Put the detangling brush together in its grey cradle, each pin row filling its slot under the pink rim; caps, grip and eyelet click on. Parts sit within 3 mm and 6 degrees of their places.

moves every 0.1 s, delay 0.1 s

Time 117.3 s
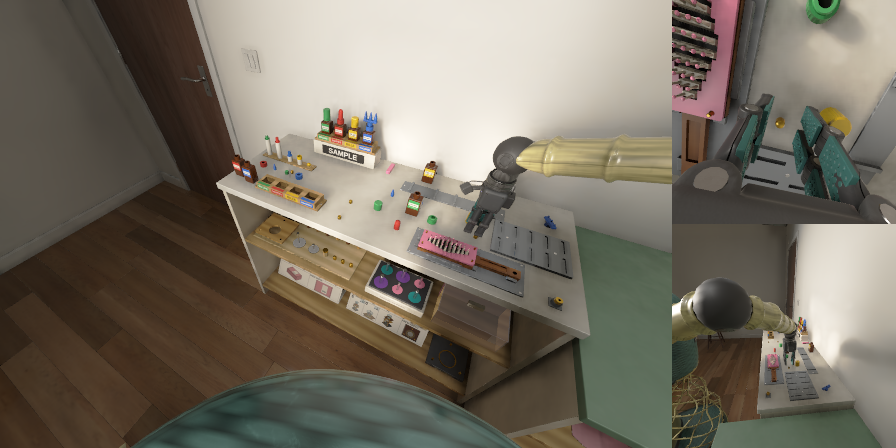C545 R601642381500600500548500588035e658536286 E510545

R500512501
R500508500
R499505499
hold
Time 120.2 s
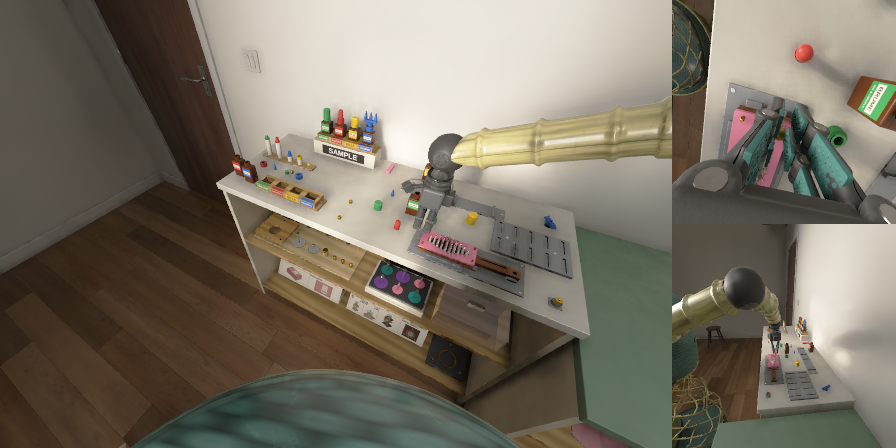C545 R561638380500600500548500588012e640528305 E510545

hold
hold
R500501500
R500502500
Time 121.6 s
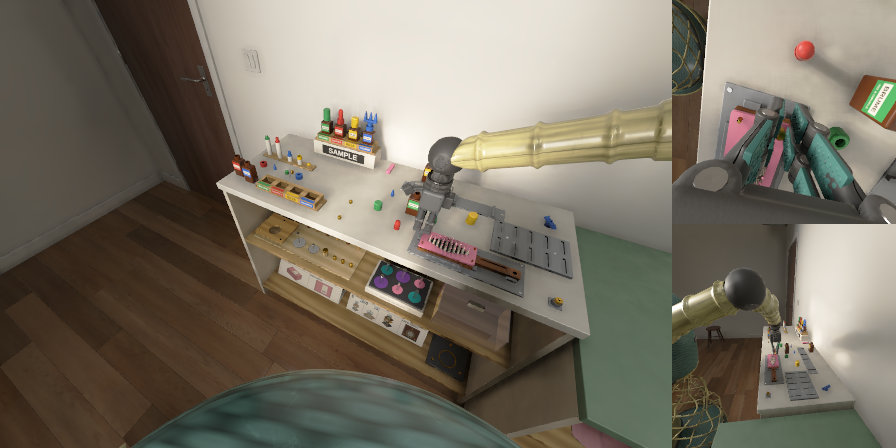C545 R562640380500600500548500588012e640528305 E510545

R499501500500500500510
hold
hold
hold
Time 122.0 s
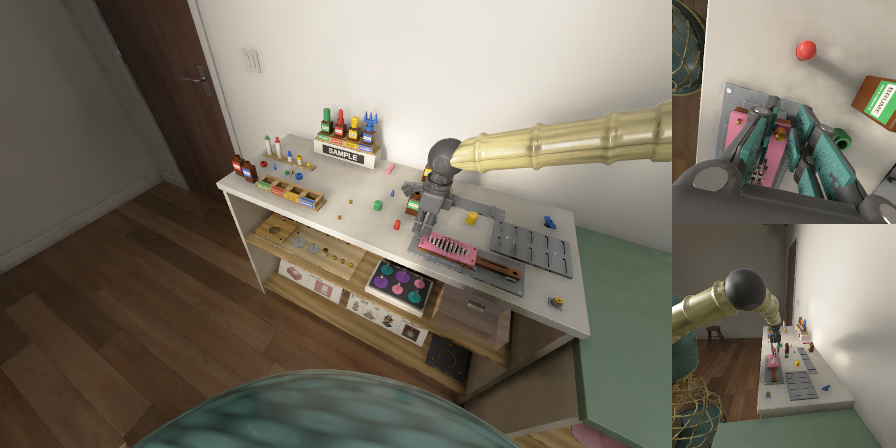C545 R562641380500600500548500588022e640529306 E510545

R500499500
R500496500e501501499
R500493500e501500498
R500492500e500498498
R499493500e500497498
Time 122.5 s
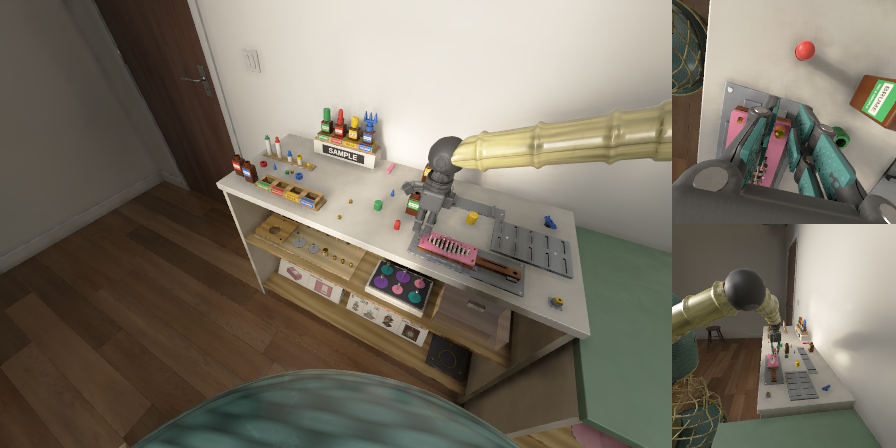C545 R562640380500600500548500588022e640528305 E510545

R499496500e500499499
hold
hold
R499499500500500500478
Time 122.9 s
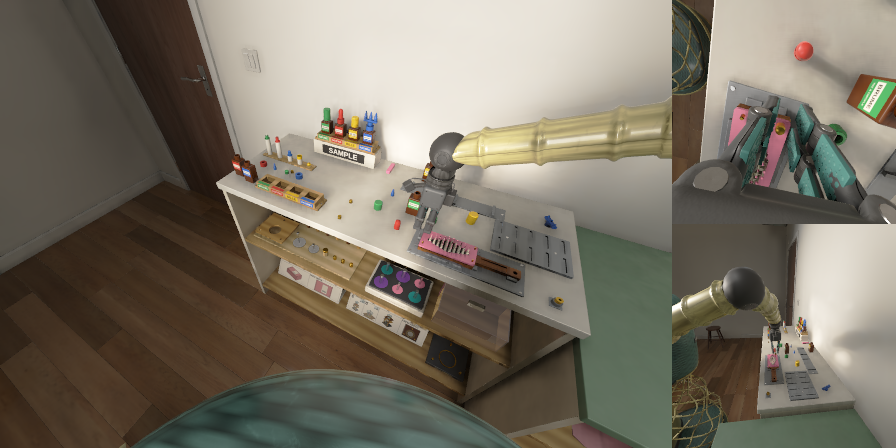C545 R562638380500600500548500588022e640528304 E510545

hold
hold
R500500500
hold
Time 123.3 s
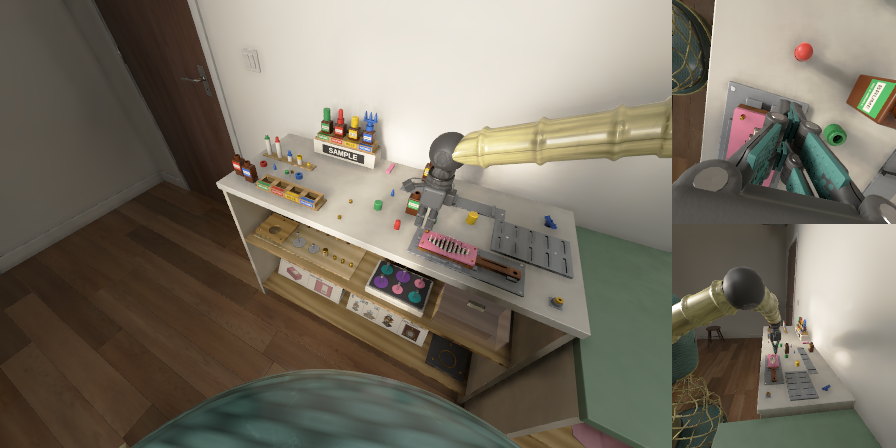C545 R562637380500600500548500588000e640527305 E510545

R500502500
R499504500
R499508500
R500512500
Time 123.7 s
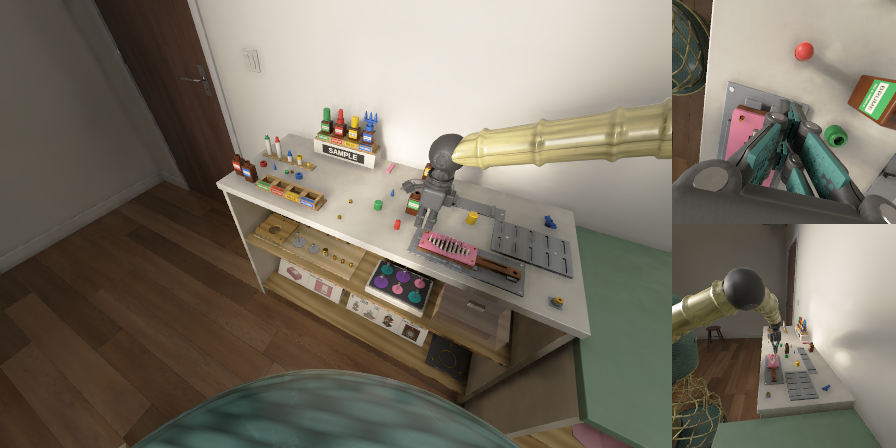C545 R562639380500600500548500588000e640528305 E510545

R501515500
R501518500
hold
hold
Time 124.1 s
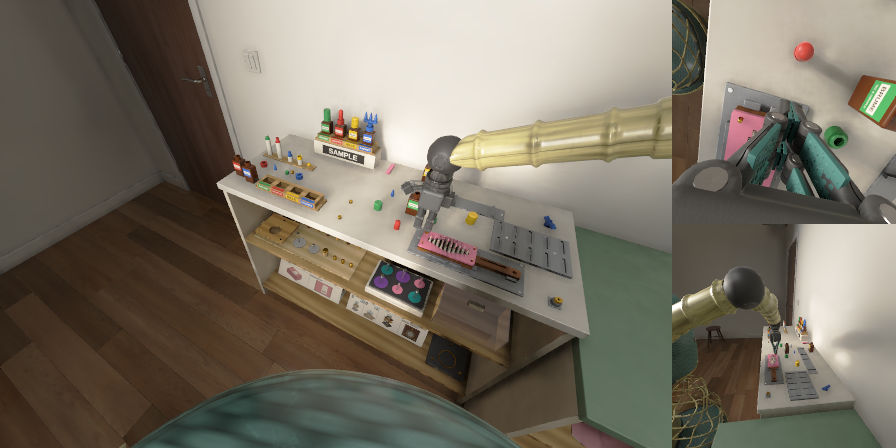C545 R562639381501600500548499588000e639528307 E510545

R501509499e505507499
R501500499e506504496
R499495500e503500497
R496491503500500500509e499497500
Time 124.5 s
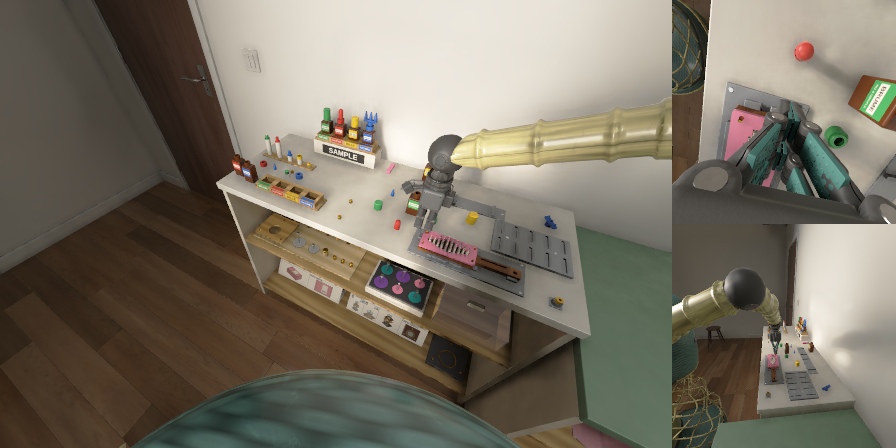C545 R562639380500600500548500588000e640528305 E510545

R485488511e488495510
R474489520500500500517e478495519
R465492527e470497527
R460495531500501500512e464500531
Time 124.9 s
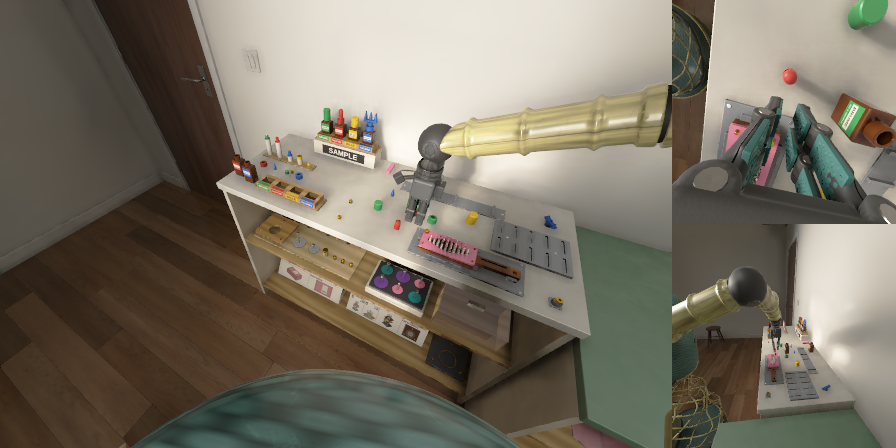C545 R554634386500600500548500588018e635526309 E510545

R458497533e461502532
R457498533501500500506e460504531
R457500533501500500500e460507530
R459502533e460509528
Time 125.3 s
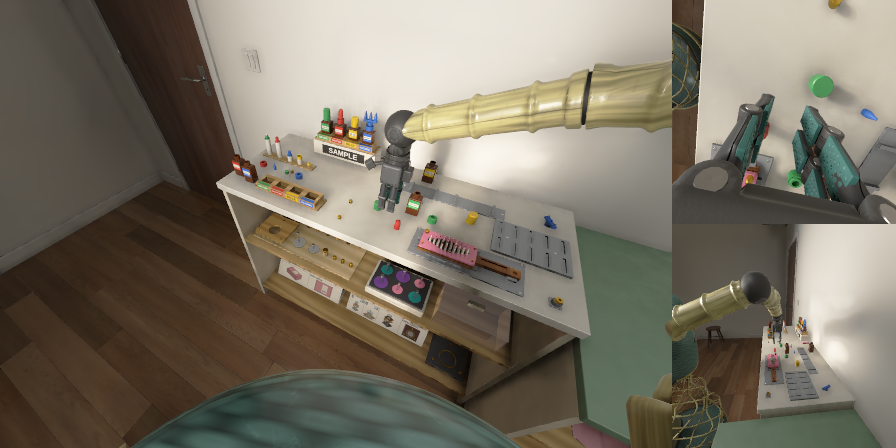C545 R536633401501600500548500588034e618527323 E510545

R460503532e460510526
R463504529e463512523
R469506524e468512519
R478507519e476510514
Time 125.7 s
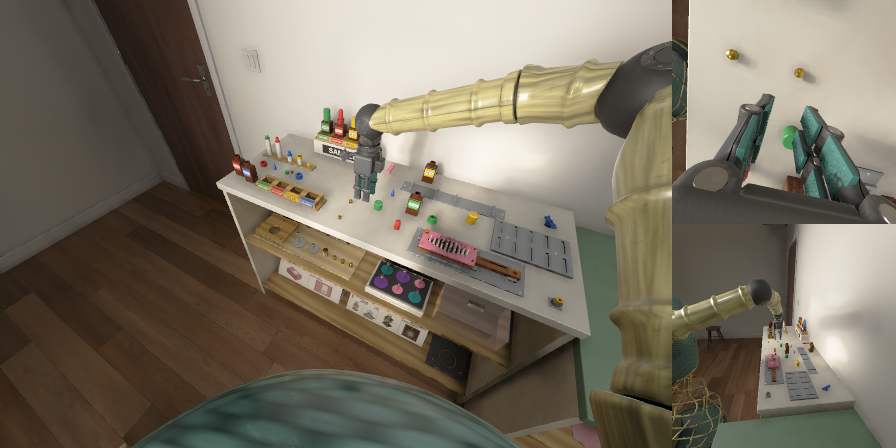C545 R519635414501600499548500588034e601532335 E510545

R487508511e486508509
R493507505
R498504502
hold
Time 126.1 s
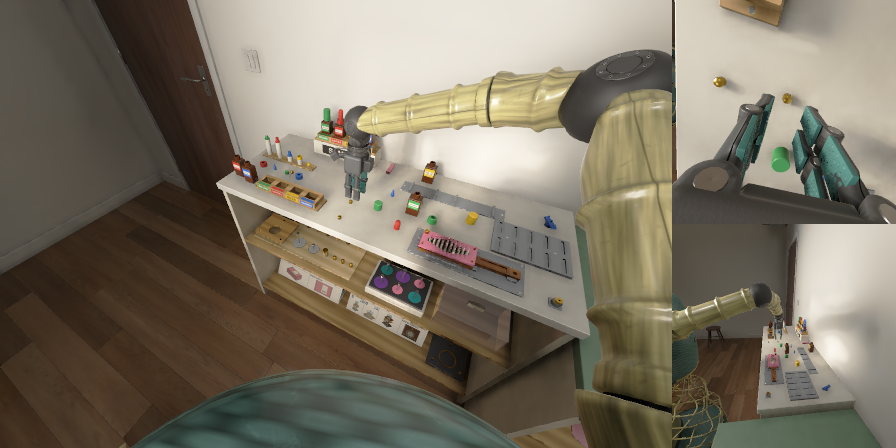C545 R513638419501600500548500588034e593536339 E510545

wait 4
R500500499
hold
hold
hold
R500504500
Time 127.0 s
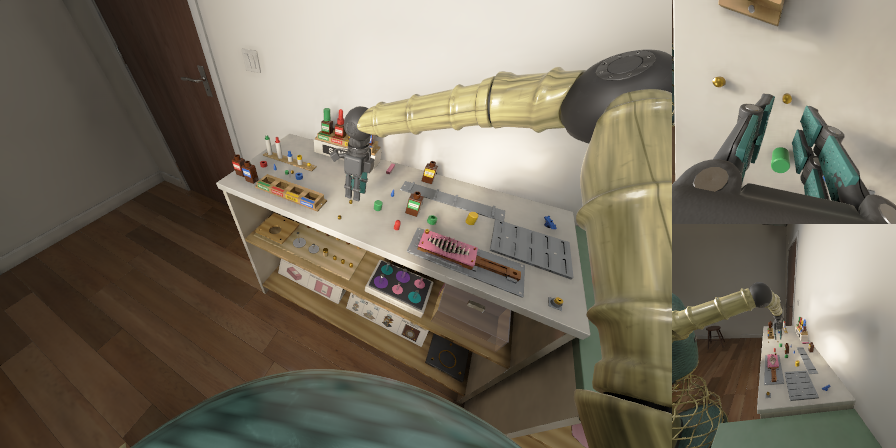C545 R513638418500600500548500588034e593536339 E510545

R500508500
R500514500
R499517500
R499516499
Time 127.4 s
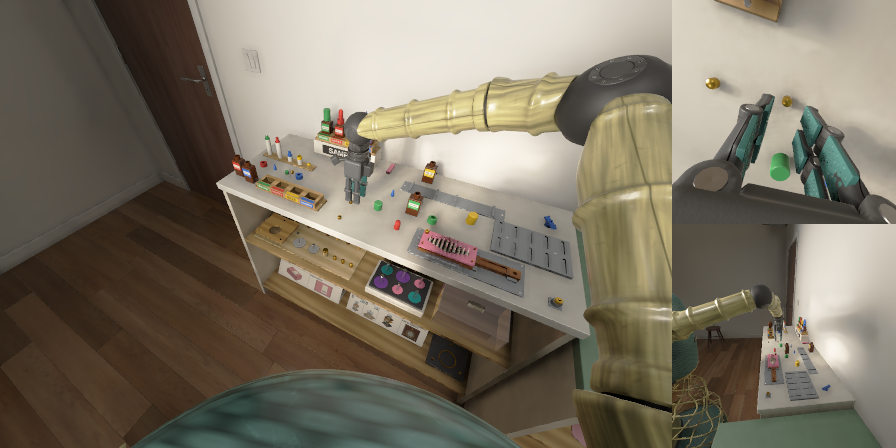C545 R514643419501600500548500588034e592538340 E510545

R500512500e501508502
R501508500e502508502
R501505500
R500502500
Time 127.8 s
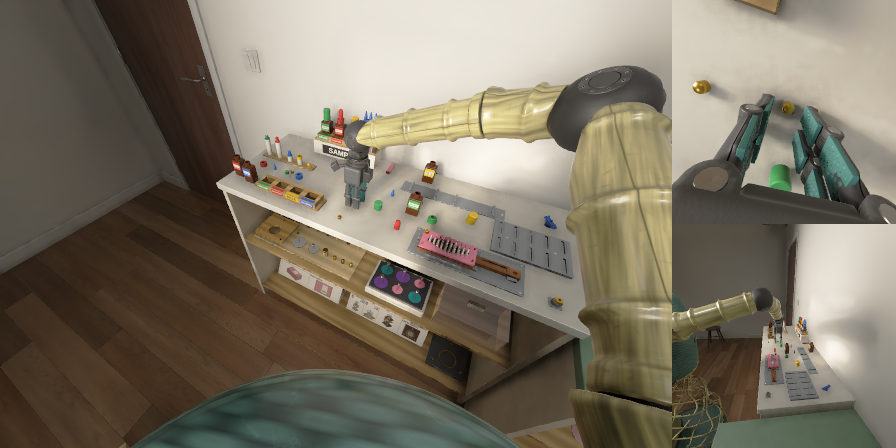C545 R514648418500600500548500587034e592541341 E510545

hold
R499500499500500500466
hold
hold
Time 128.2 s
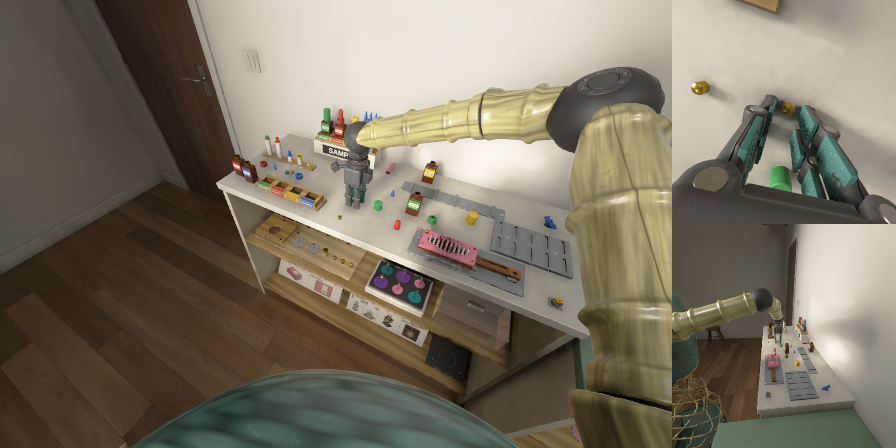C545 R513648418500600500548500587018e592541341 E510545

hold
hold
hold
R500494500
R502487498
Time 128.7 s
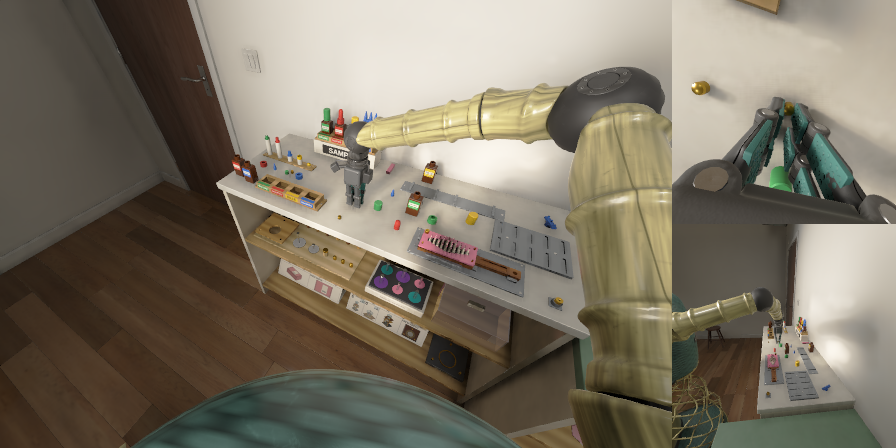C545 R513648418500600500548500587012e592541341 E510545

R510480491
R519477483
R530480474e534483479
R538487467e542486475
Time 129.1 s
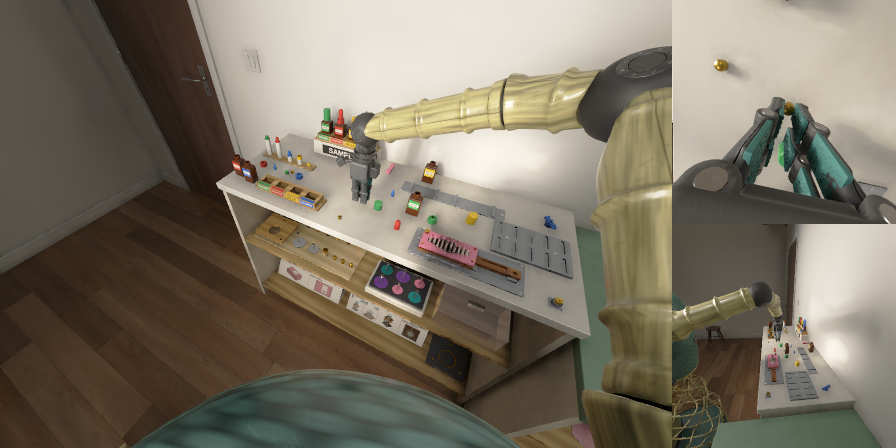C545 R519639413500600501548499588012e597535337 E510545

R540492464e543487472
R541493463e542487470
R542495463e542490468
R543495464e541492467
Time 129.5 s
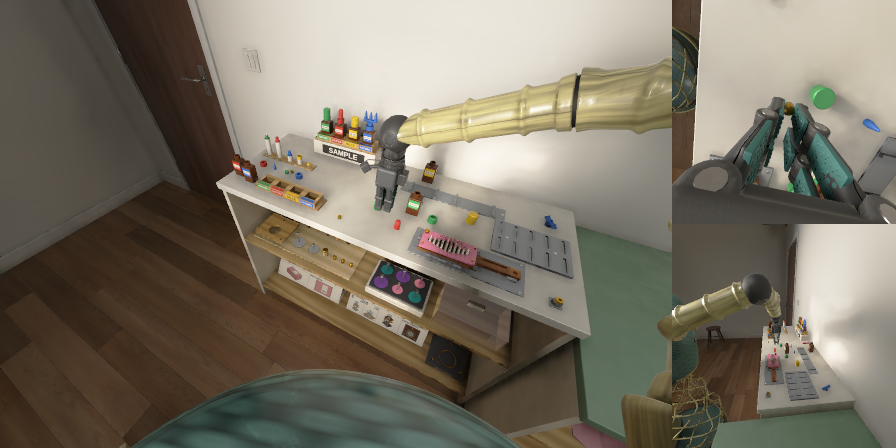C545 R537635398500600501548499588012e616528325 E510545

R543496463e540494465
R542495463e539495463
R541495463e538497461
R541495463e537499460
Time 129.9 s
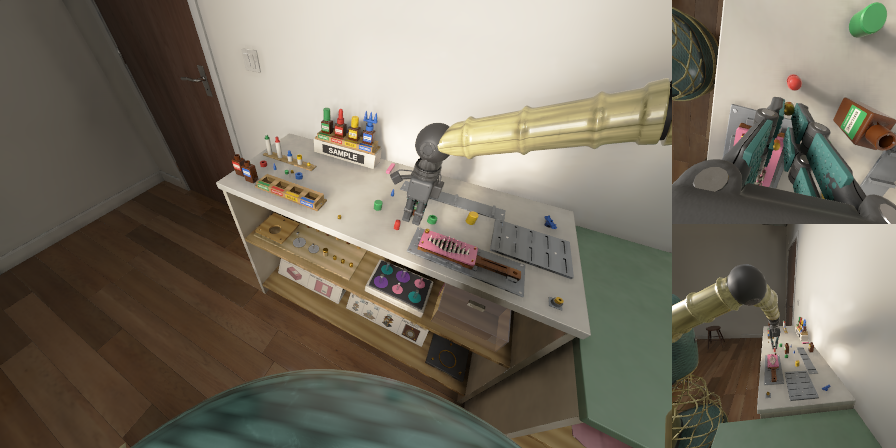C545 R555633382500600501548499587012e634525309 E510545

R543496463e537502457
R543496463e536504455
R542496463e535507453
R541495464e533509451
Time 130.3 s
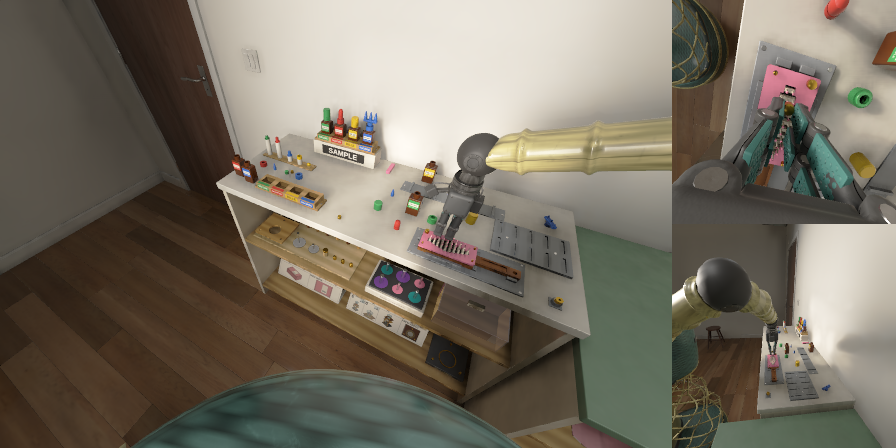C545 R574632365500600501548499588012e651526290 E510545

R540497465e531512451
R536500468499499500500e527515455
R525509478e518514471
R514518489499500499500e508512490
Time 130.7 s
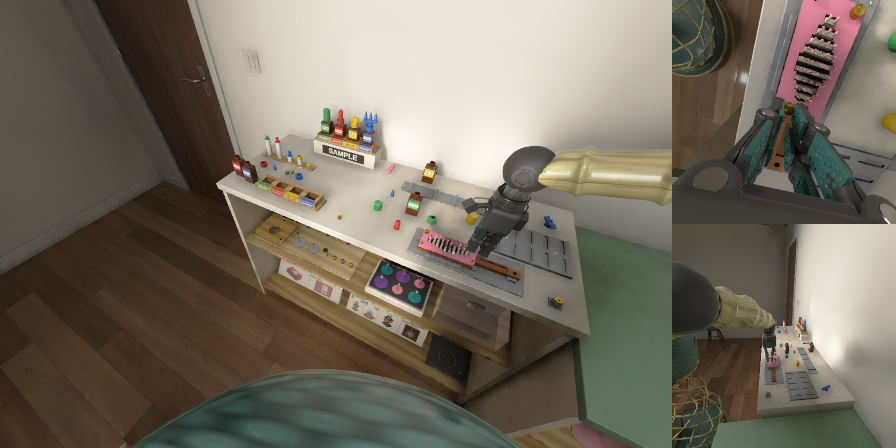C545 R590631351499600501548500588012e665532268 E510545

R505518496
R501512499
R500505499
hold
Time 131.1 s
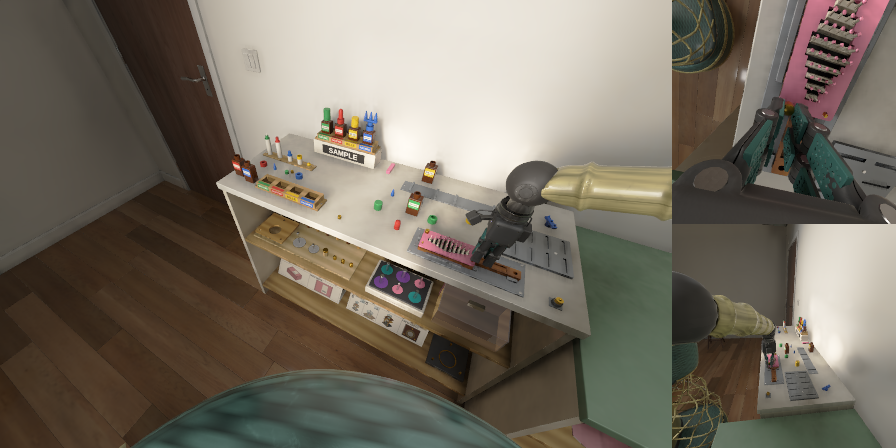C545 R592637349500600500548500588012e667535266 E510545

hold
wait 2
R499502501
R499504501
R500504500
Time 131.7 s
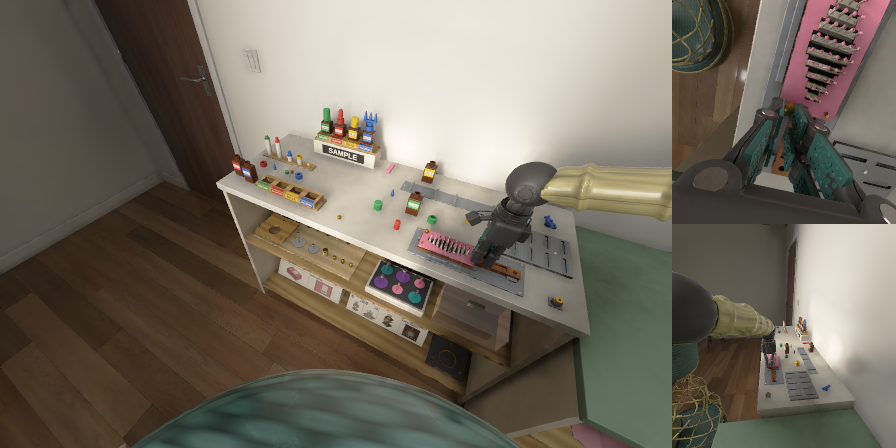C545 R592638349500600500548500588012e667535266 E510545

R500503500
R499503500
R499503500
hold
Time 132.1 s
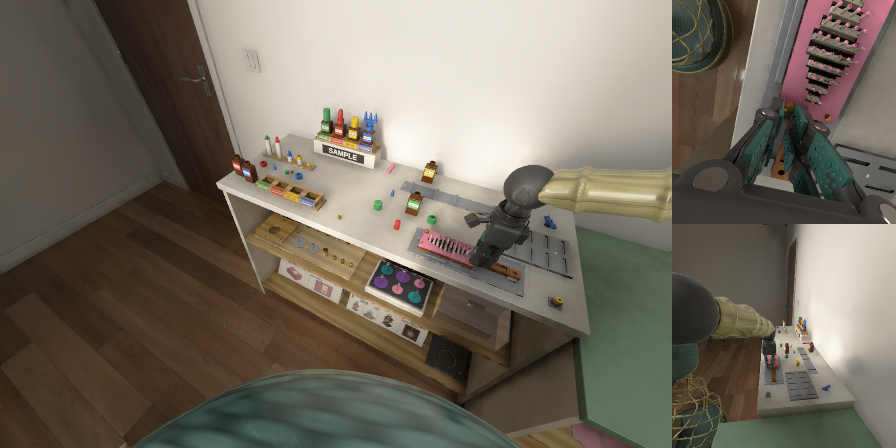C545 R592639350500600500548500588012e667535267 E510545

hold
R500502500
R499503500
R499502500
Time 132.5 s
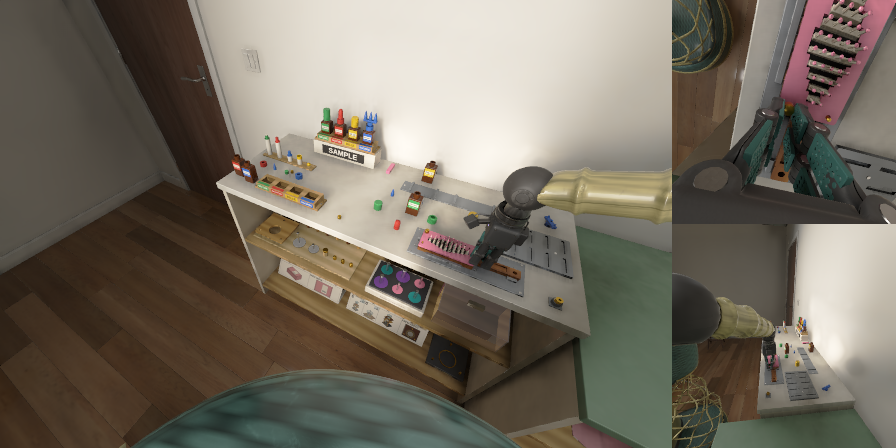C545 R593640349500600500548500588012e667536267 E510545

R499501500500500500510
R500501500500500500509
hold
hold
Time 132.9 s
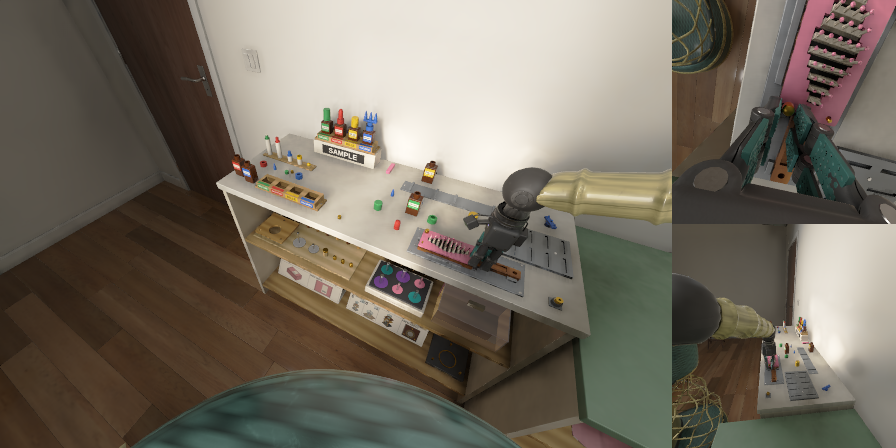C545 R593641350500600500548500588022e667536267 E510545

hold
R499496500
R499493500
R499492500
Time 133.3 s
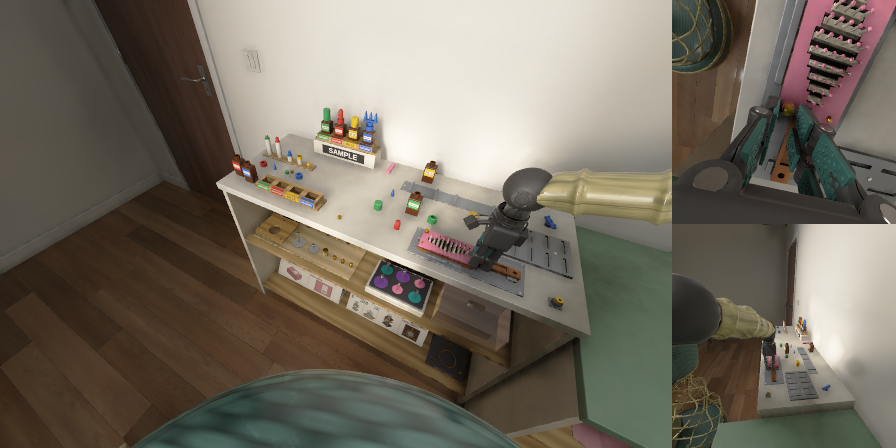C545 R593640349500600500548500588021e667535267 E510545

R498493501
R499495501
hold
hold
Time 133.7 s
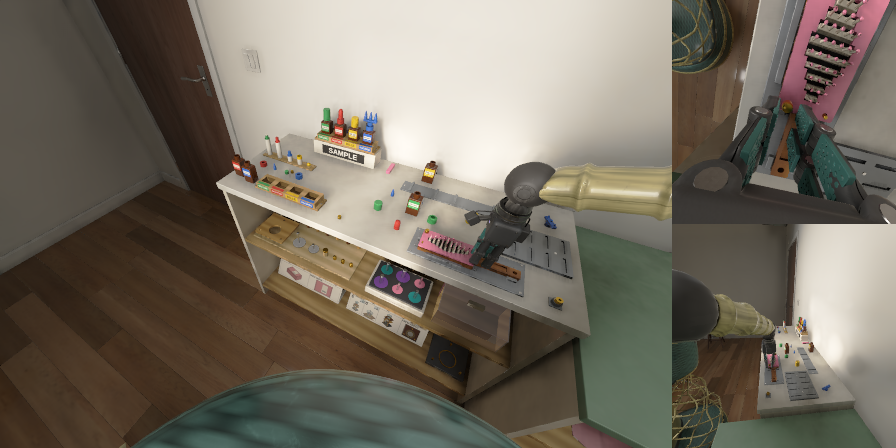C545 R592637350500600500548500588021e667534266 E510545

R499500500499500500479
R499500500
R499500500500500500500
hold
